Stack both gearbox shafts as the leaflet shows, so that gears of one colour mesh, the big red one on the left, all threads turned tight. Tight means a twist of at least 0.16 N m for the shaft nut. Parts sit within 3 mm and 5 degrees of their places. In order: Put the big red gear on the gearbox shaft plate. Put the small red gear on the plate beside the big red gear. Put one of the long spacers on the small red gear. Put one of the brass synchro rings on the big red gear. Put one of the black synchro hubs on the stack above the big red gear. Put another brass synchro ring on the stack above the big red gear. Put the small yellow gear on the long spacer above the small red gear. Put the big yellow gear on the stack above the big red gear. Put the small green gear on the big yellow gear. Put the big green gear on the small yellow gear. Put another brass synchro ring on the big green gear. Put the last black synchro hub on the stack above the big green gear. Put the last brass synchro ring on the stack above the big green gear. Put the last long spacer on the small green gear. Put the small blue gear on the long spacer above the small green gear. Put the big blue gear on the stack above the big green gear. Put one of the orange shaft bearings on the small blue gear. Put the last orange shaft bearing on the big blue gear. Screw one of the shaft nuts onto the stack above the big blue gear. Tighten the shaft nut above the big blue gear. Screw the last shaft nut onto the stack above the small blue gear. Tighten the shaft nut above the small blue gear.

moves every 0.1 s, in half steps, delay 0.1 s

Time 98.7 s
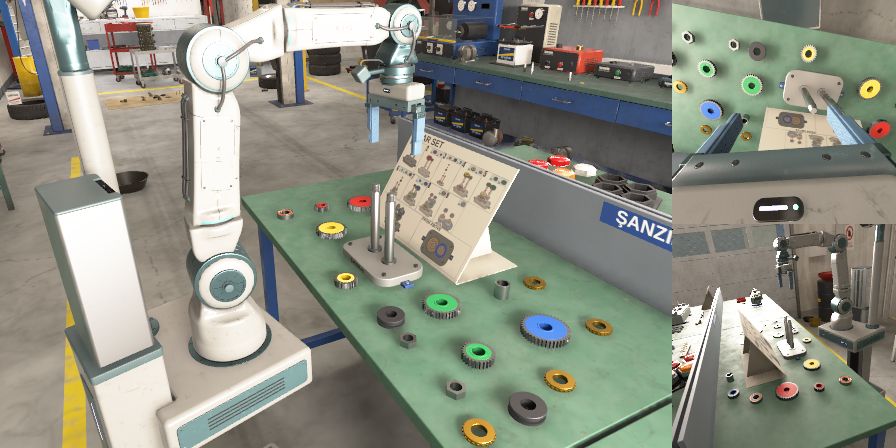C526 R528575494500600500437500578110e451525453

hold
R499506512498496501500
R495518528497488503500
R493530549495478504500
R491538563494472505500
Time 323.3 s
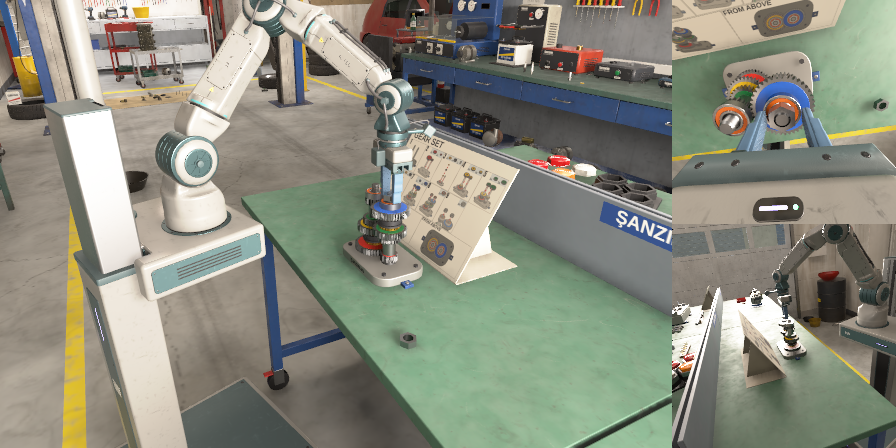C526 R530613517500600500535500406045e462510551

R500500500500398500500
R500500500500388500500
R500498500500388500500
R500498500499388498500
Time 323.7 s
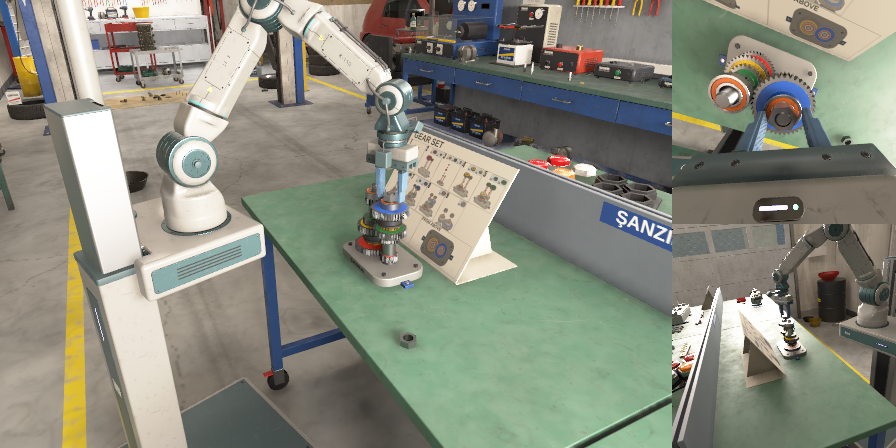C526 R530613518500600500588500452045e460507544

R500500500500386500500
R500500500500386500500
R500500500500388500500
R500500500500388500500
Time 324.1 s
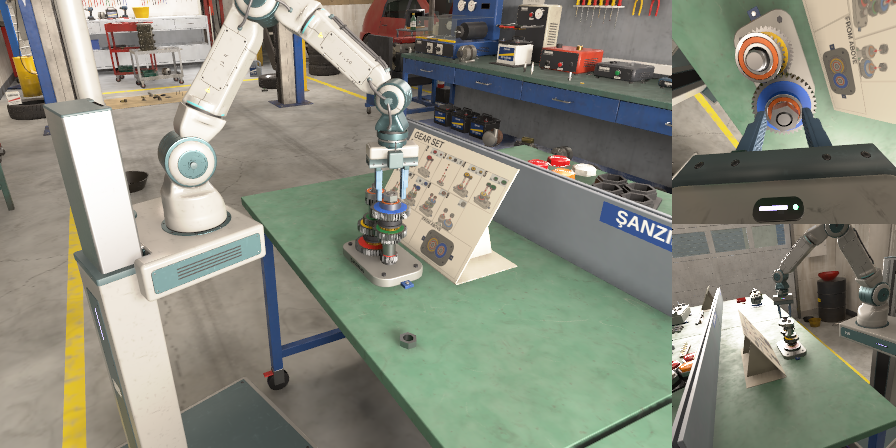C526 R530613517500600500595500531045e459505537

R500500500500388500500
R500500500500388500500
R500498500500388500500
R500500500500388500500
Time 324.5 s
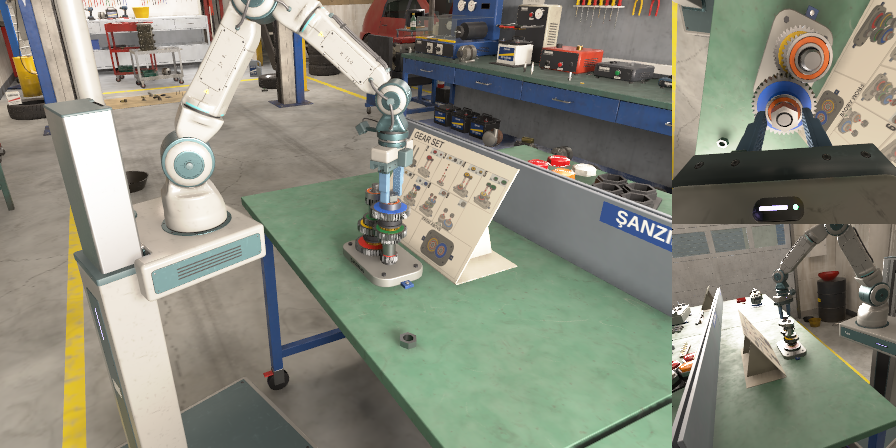C526 R530613517500600500544500590045e459504531

R500500500500386500500
R500500500500386500500
R500498500499388498500
R500500500499388498500
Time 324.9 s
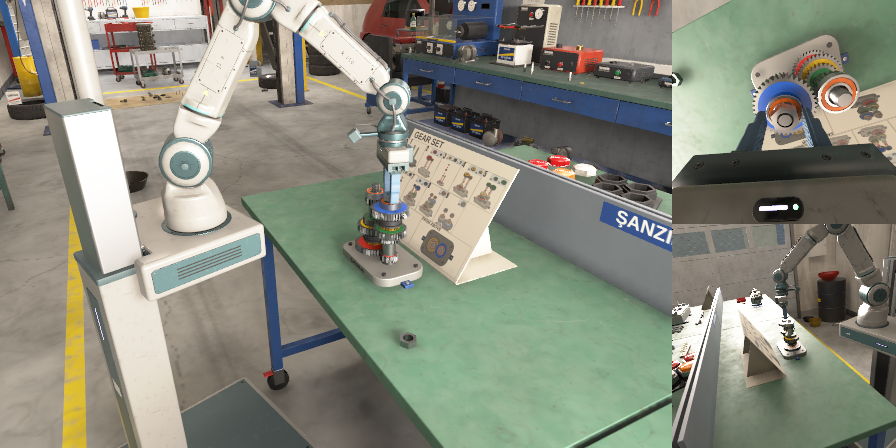C526 R530613517500600500465500594045e459503525

R500500500500388500500
R500500500498388501500
R500500500498388501500
R498500501500386500500
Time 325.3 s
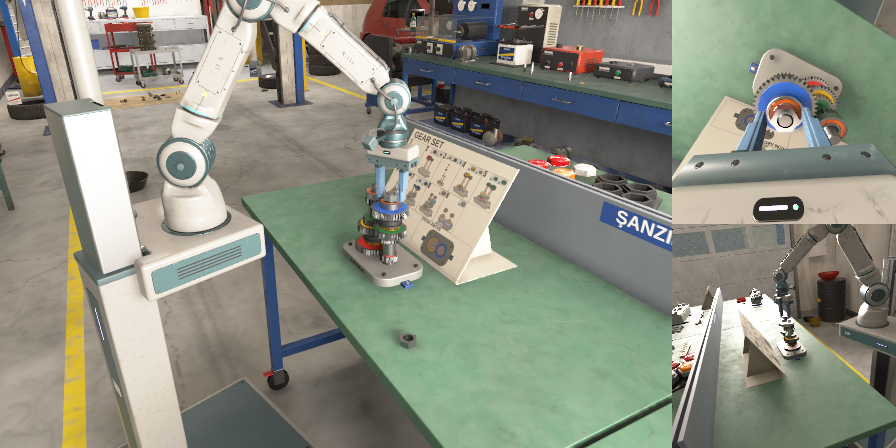C526 R530613517500600500409500540045e459503521

R500500500500386500500
R500500500500388500500
R501500502500388500500
R500500500500388500500
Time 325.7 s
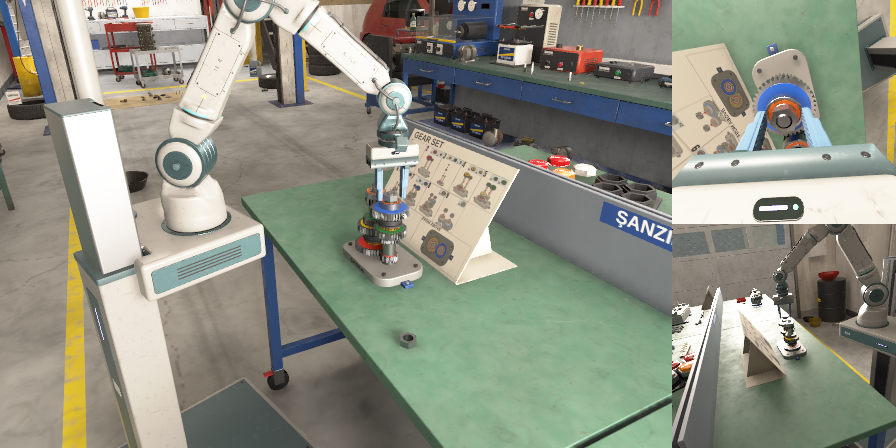C526 R530613517500600500408500462045e459503516

R500500500500416500500
R500500500500458500500
hold
hold
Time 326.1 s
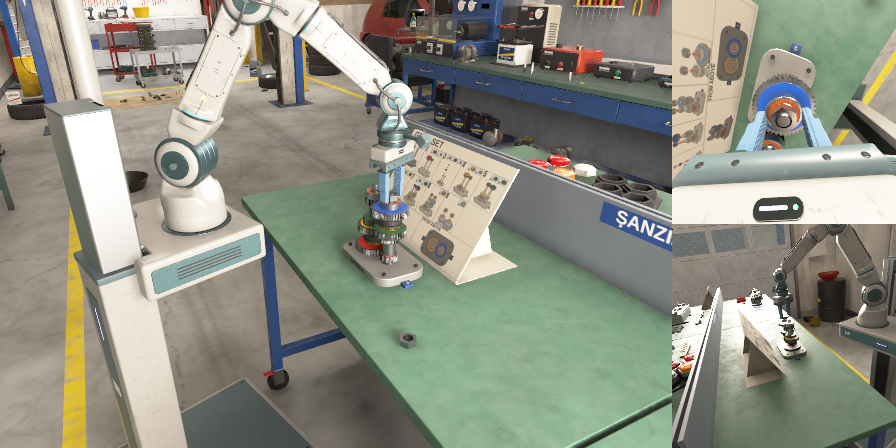C526 R530613518500600500436500423045e459503514

hold
hold
R500498500500500500479
hold
hold
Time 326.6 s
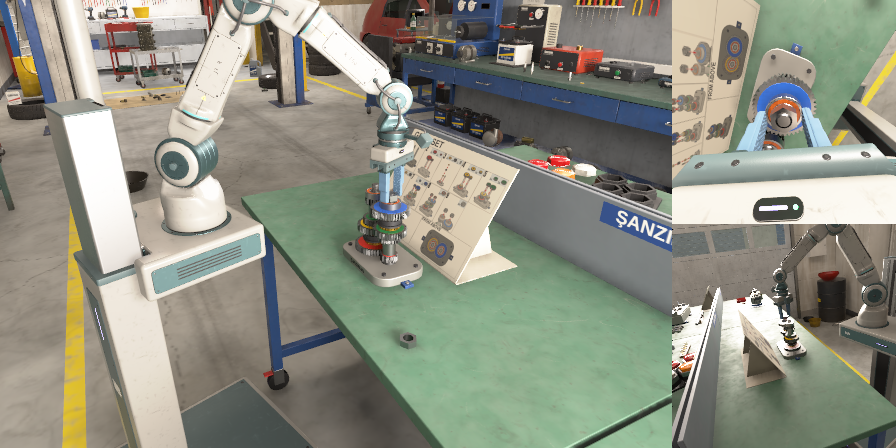C526 R530613518500600500436500423031e459503514

hold
R500500500502512499492
R499500498502550499500
R499500498500588500500
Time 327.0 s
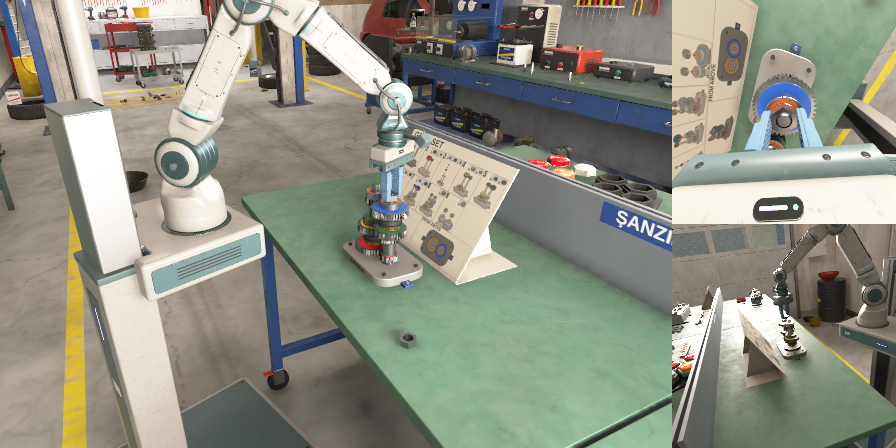C526 R530613518500600500426500433031e459503514

R500500500500608500500
R500500500500614500500
R500500500500614500500
R500500500502612499500
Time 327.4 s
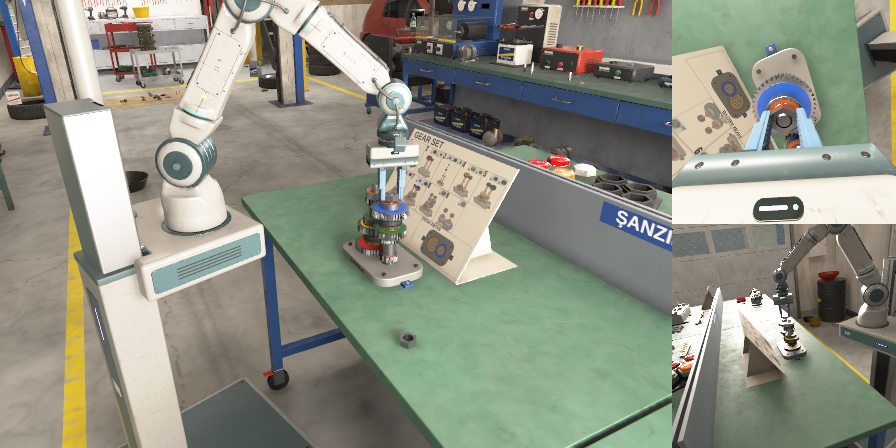C526 R530613517500600500400500505031e459503519

R500500500502612499500
R500500500500614500500
R502500499500614500500
R502500499500612500500
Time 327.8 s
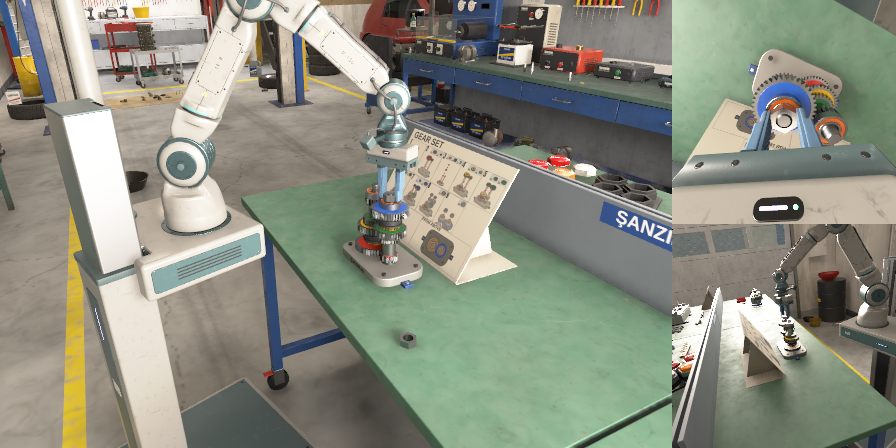C526 R530613518500600500435500576031e459503524

R502500499500612500500
R502500499500612500500
R501500497500614500500
R501500497500614500500
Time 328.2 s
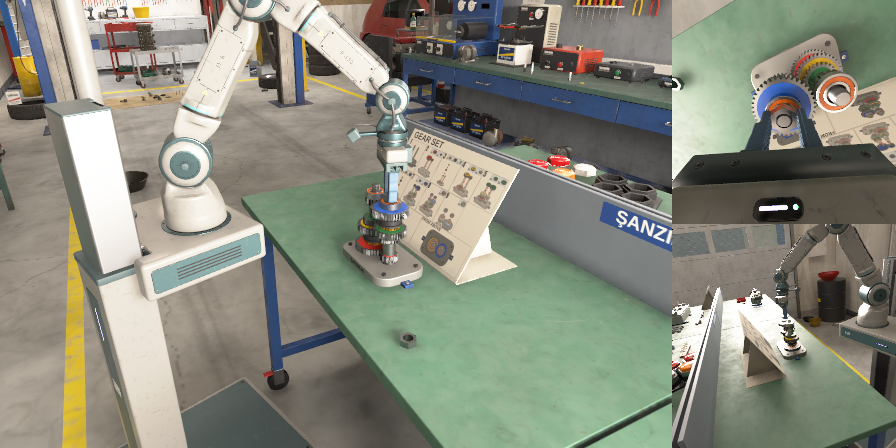C526 R530613518500600500509500600031e459503529

R501500497500614500500
R501500497500612500500
R501500497500612500500
R500500496500612500500
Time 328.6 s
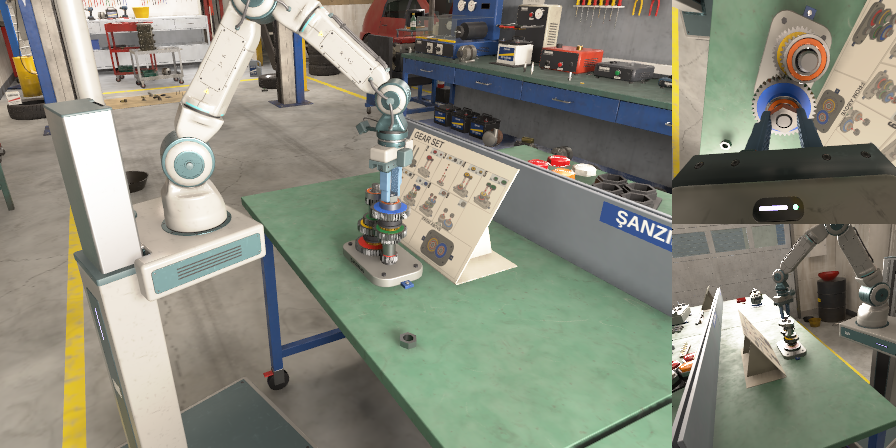C526 R530613518500600500578500563031e459504535

R500500496500614500500e503510536
R500500496500614500500
R500500496500612500500
R500500496500612500500
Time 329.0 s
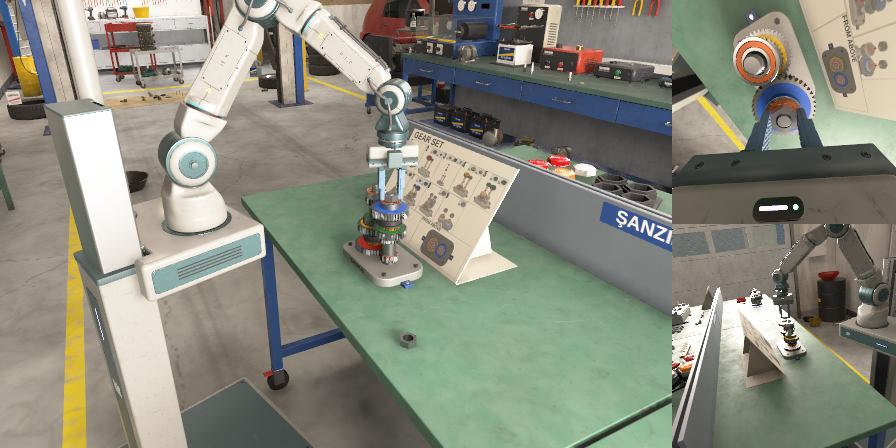C526 R530613518500600500599500487031e460507542

R499500494499614498500
R499500494499614498500
R498500495500614500500
R498500495500602500500
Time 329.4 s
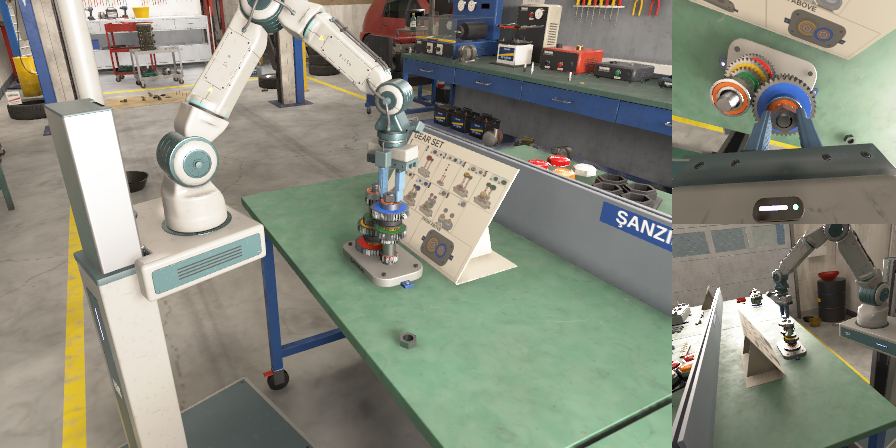C526 R530613518500600501559501419031e461510549

R498500495499564498500
hold
hold
R499500498500500500500
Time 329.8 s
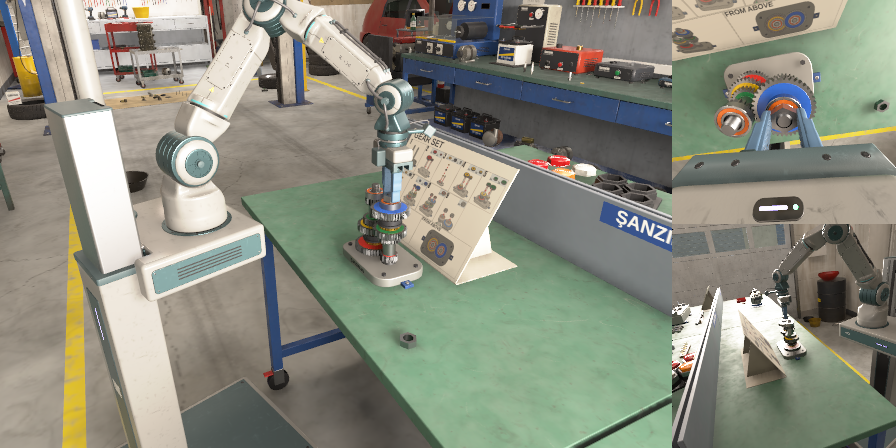C526 R530613518500600501534500406031e462511552

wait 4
R500500500500500500500
hold
hold
hold
R500500500500500500514
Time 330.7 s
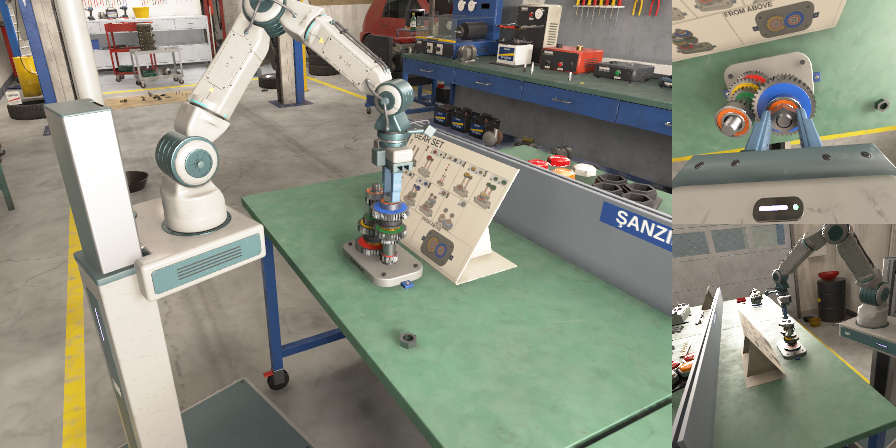C526 R530613518500600500534500406031e462511552

hold
hold
hold
R499500498500486500500
R498500496500444500500
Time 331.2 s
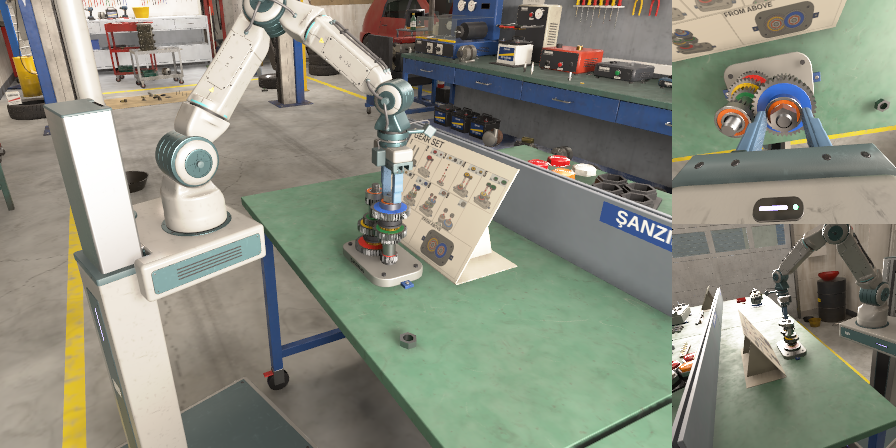C526 R530613518500600500534500406045e462511552

R498500495500406500500
R498500496500390500500
R500500500500388500500
R501500502500388500500
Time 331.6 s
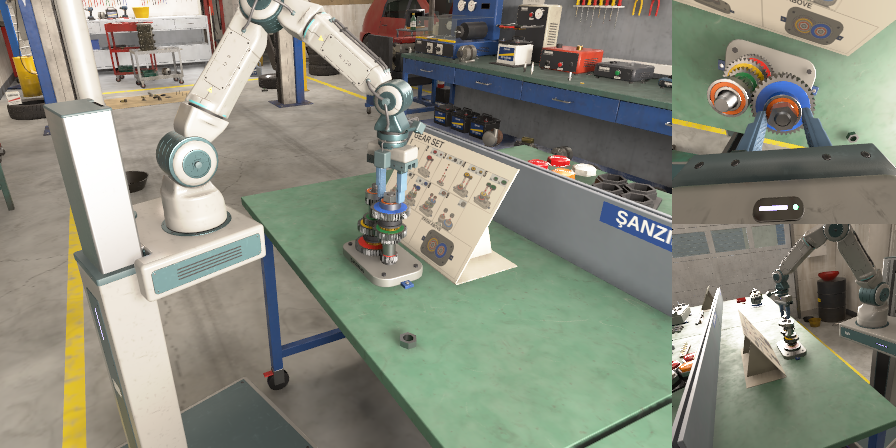C526 R530613517500600500584500446045e461508544

R500498500500388500500
R500498500500388500500
R500500500500388500500
R500500500500388500500
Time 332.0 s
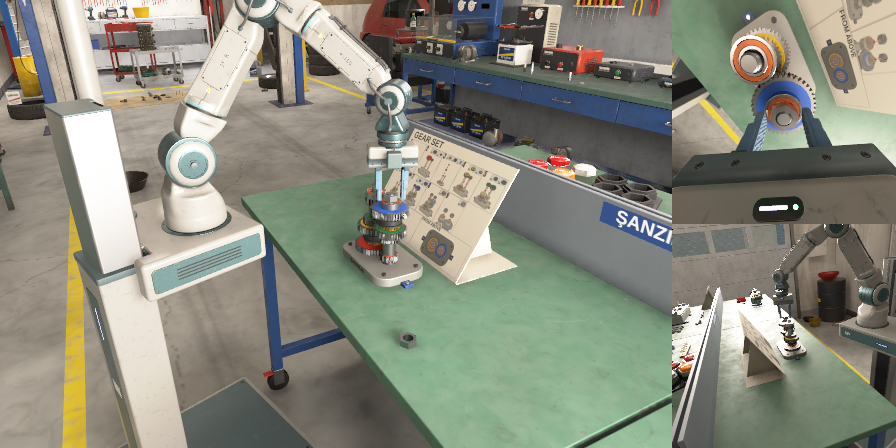C526 R530613517500600500597500523045e460505537

R500500500500386500500
R500500500500386500500
R500500500500388500500
R500500500500388500500
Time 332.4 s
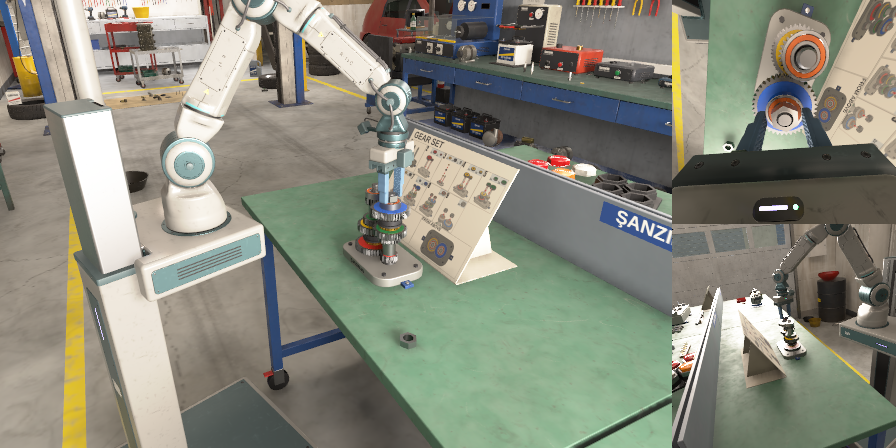C526 R530613517500600500551500586045e459504531

R500500500500388500500
R500500500500388500500
R500498500500388500500
R500498500500388500500
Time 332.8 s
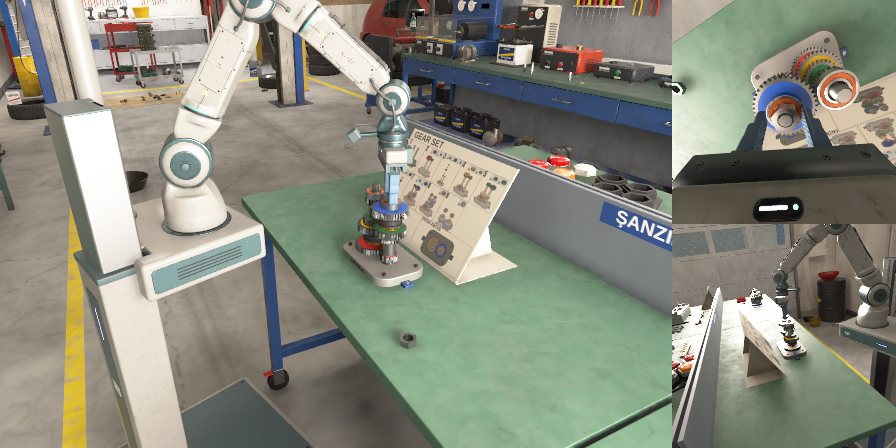C526 R530613517500600500474500596045e459503526

R501500502499388498500
R500500500499386498500
R498500501500386500500
R500500500500388500500
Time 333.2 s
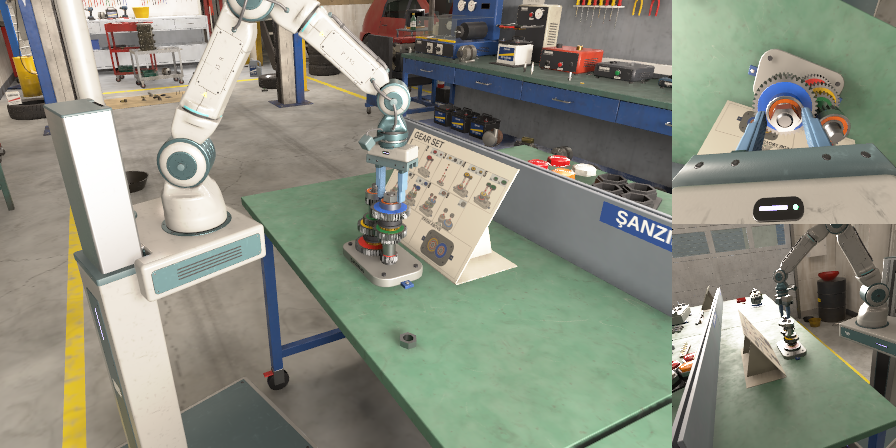C526 R530613517500600500412500547045e458503521

R500500500500388500500
R500500500500388500500
R500500500500388500500
R500500500499388498500
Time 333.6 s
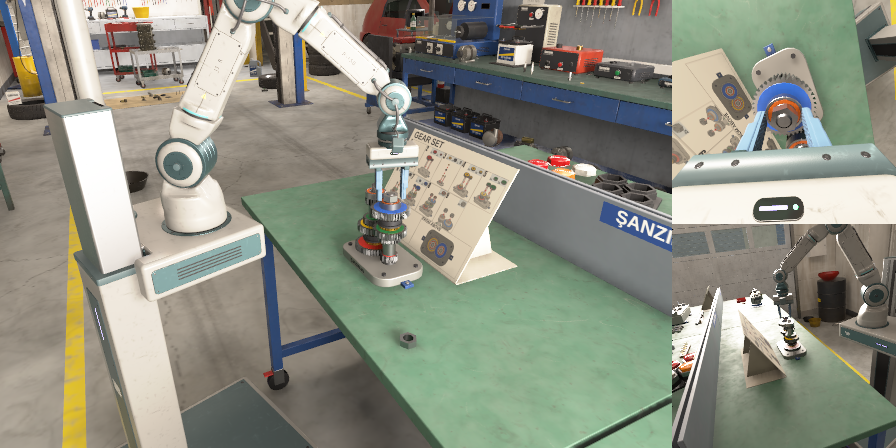C526 R530613517500600500405500470045e459503516

R500500500499400498500
R500500500500440500500
R500500500
R500500500500498500500
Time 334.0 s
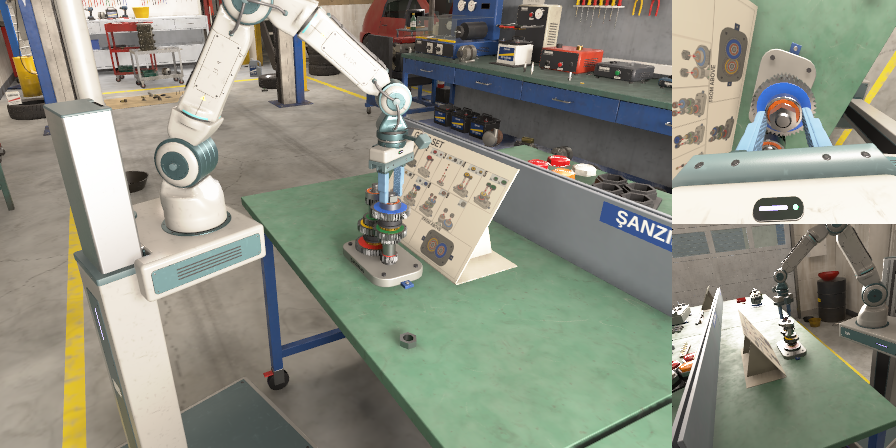C526 R530613517500600500436500423045e459503513

hold
R500498500500500500479
hold
hold
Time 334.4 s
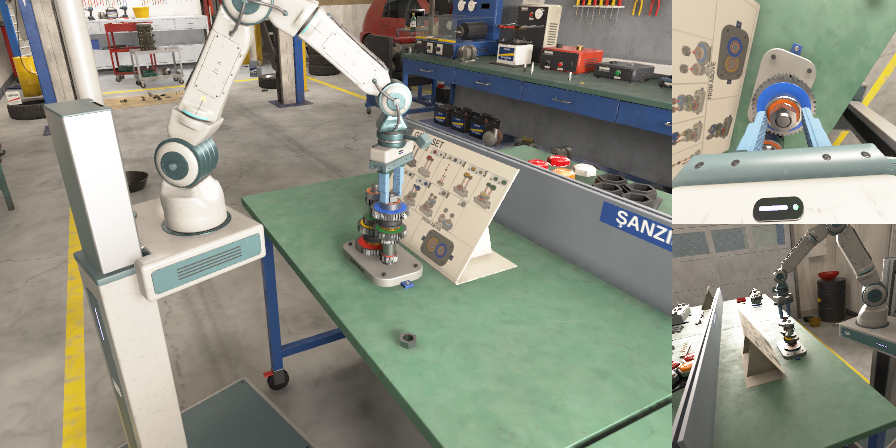C526 R530613518500600500436500423031e458503513

R499500498
R499500498500514500491
R499500498500554500500
R499500498500592500500
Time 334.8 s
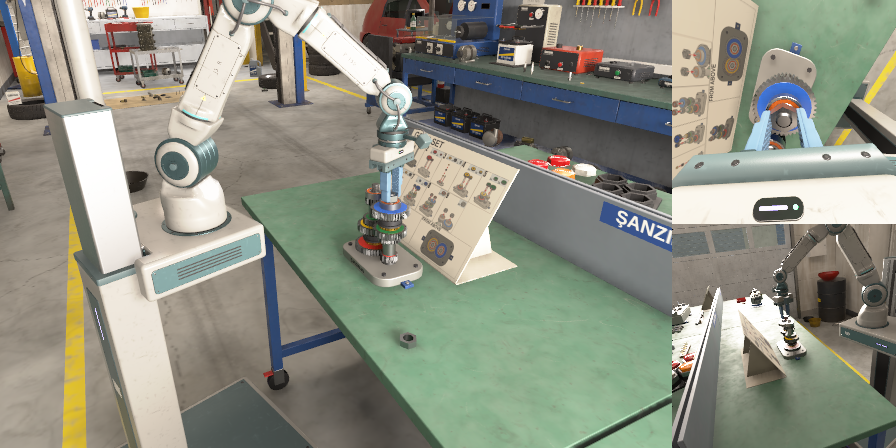C526 R530613518500600500425500434031e458503514

R499500498500610500500
R500500500500612500500
R500500500500612500500
R500500500500612500500
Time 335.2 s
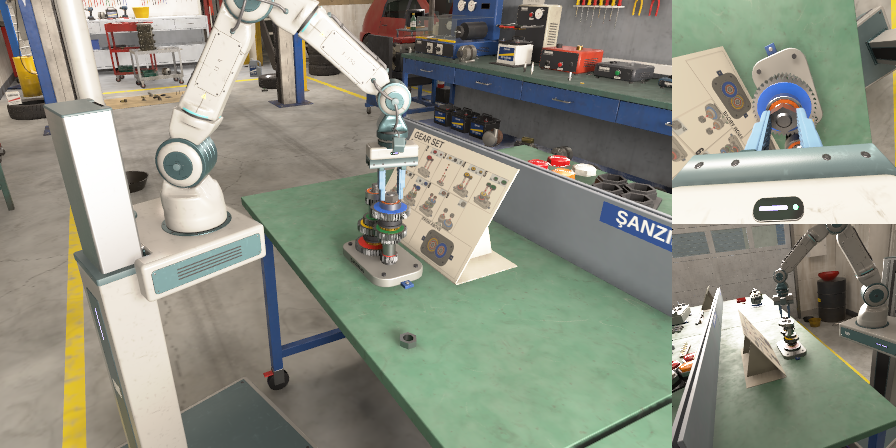C526 R530613518500600500400500506031e458503519

R499500498500612500500
R499500498500614500500
R499500498502614499500
R501500497502612499500
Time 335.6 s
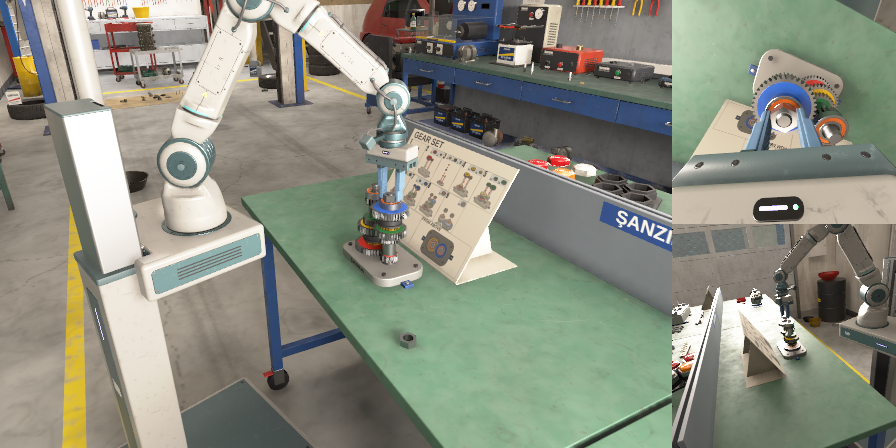C526 R530613518500600500436500576031e458503524

R501500497502612499500
R501500497502612499500
R501500497502612499500
R501502497502612499500
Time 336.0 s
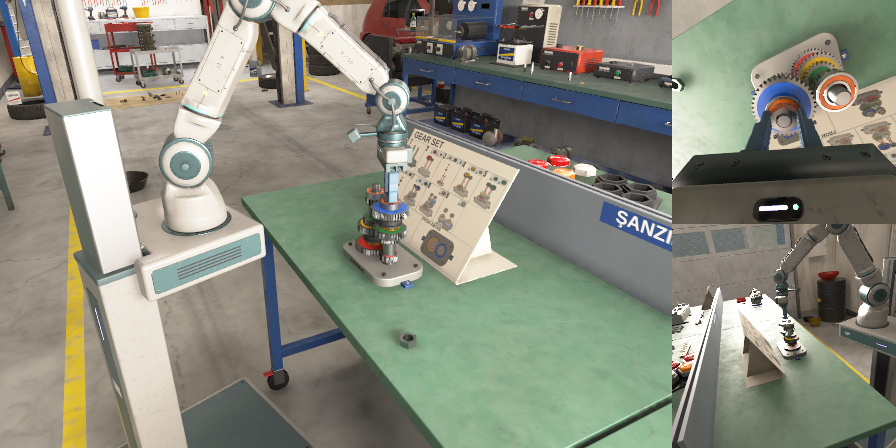C526 R530613518500600500509500600031e459504529

R501502497502614499500
R501502497502614499500
R501502497502612499500
R500502496502612499500
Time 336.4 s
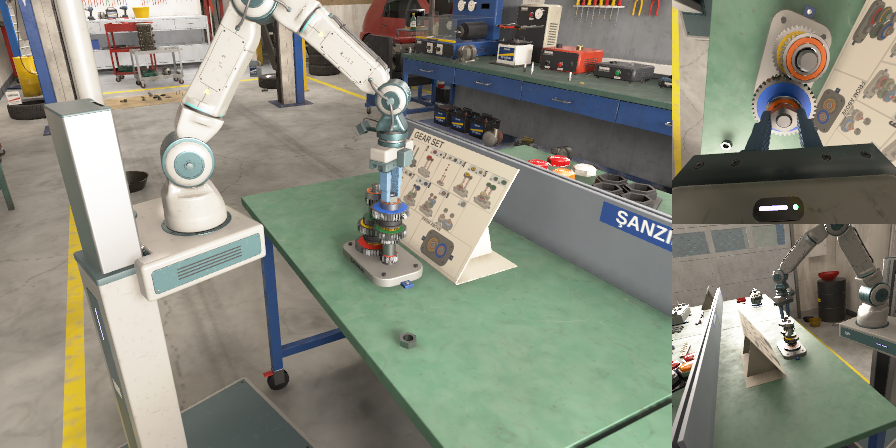C526 R530613518500600500578500562031e459505535

R500502496502612499500
R500502496499612498500
R500502496499612498500
R500502496499614498500
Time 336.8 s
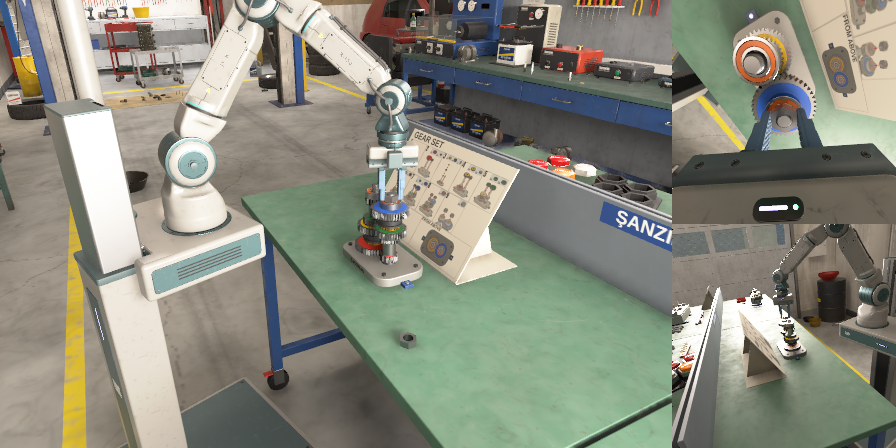C526 R530613518500600500599500487031e460506541

R500502496499614498500e505514541
R500502496499606498500
R498502495499582498500
R498502495499560498500
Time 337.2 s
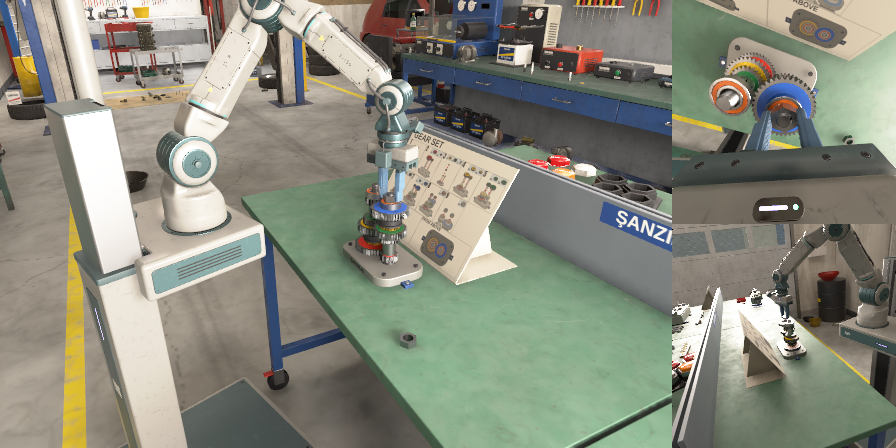C526 R530613518500600500566500425031e461509548

R498502495499550498500
R498502495499544498500
R498502495500528500500
hold
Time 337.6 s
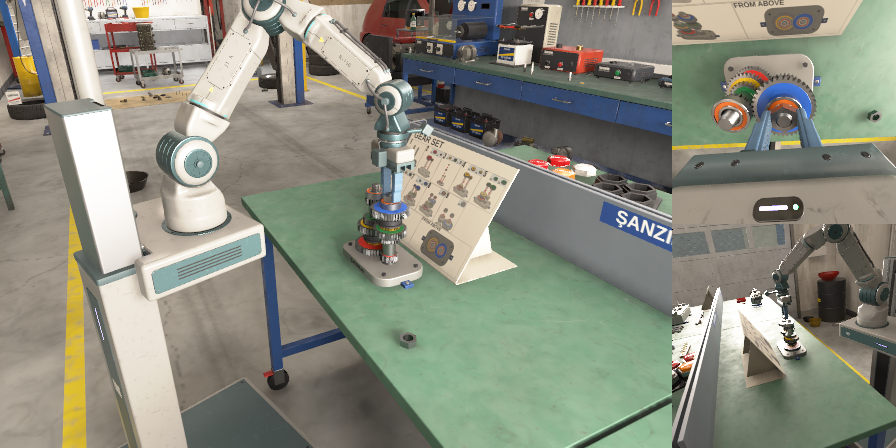C526 R530613518500600501542500409031e462510551

hold
R498500496498500501514
hold
R499498498500500500500
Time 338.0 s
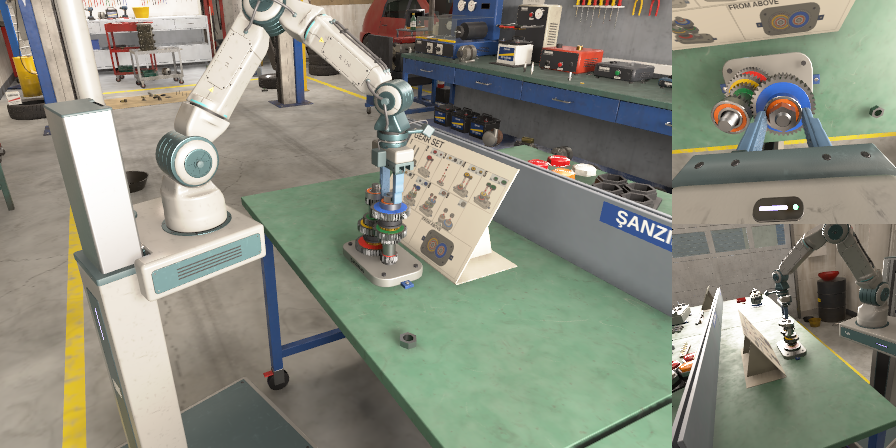C526 R530613517500600500541500409045e462510551

R500500500
hold
hold
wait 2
R497484499500498500500
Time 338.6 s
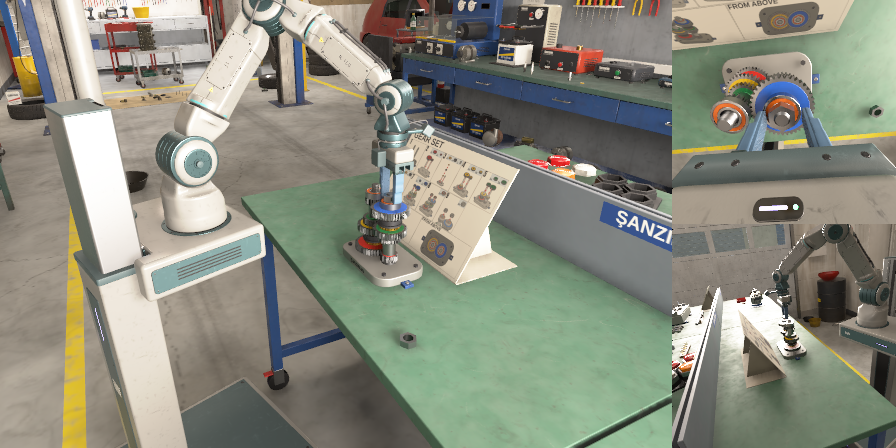C526 R530613517500600500541500409045e462510551

R495470498500492500500
R495468494500482500500
R496476491500470500500
R498484486500462500500
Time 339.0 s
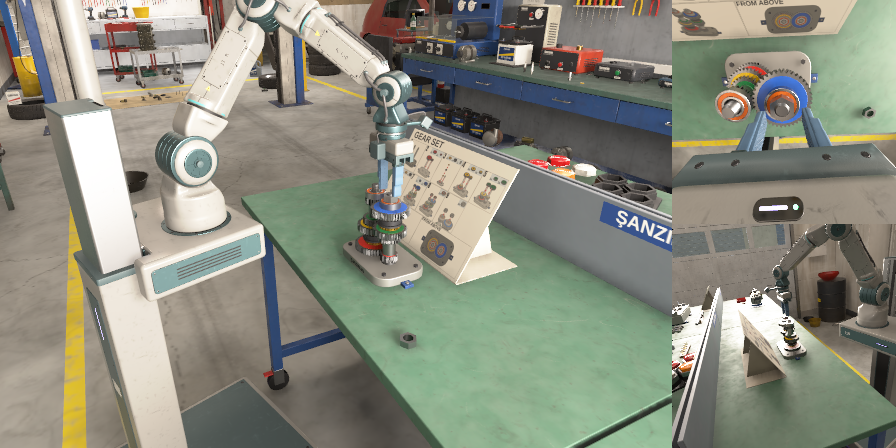C526 R529608516500600500552500415045e458508549

R497486479500460500500
R499488474500460500500
R501490469500462500500
R502494464500462500500
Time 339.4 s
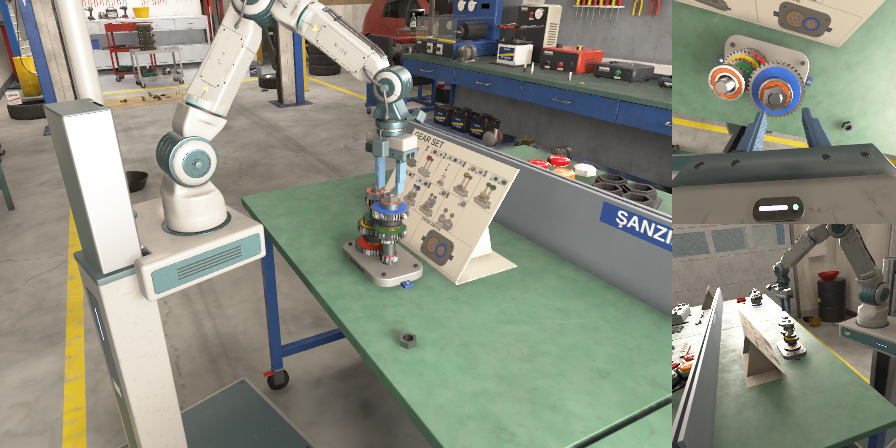C526 R529605511500600500574500433045e458506543

R500498461500460500500
R500502456500460500500
R503504453500460500500
R504508450500460500500
